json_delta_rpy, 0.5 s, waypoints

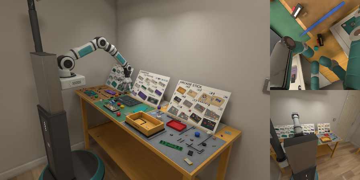R 693 -48 898, 0 0 -100, 99 -14 0, 17, tips 0 -17 132, 109 -35 133, 10 13 133, -10 13 132, -113 -37 129. Base. Camera -478 -1296 1465, 68 66 -31, 70 -72 1

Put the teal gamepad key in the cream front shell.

{"arm": {"position": {"x": 6.1, "y": -0.8, "z": -3.4}, "rotation": {"roll": 0.0, "pitch": -0.2, "yaw": 0.5}, "thumb": {"thumb_x": 0.0, "thumb_y": -0.1, "thumb_z": 0.0}, "index": {"index_x": 3.2, "index_y": -1.0, "index_z": -3.4}, "middle": {"middle_x": -0.5, "middle_y": -0.1, "middle_z": 0.0}, "ring": {"ring_x": 0.0, "ring_y": 0.1, "ring_z": 0.0}, "little": {"little_x": -0.5, "little_y": -0.2, "little_z": -0.3}}, "base": {"forward": -0.1, "left": -0.1, "turn_left": 0.0}}
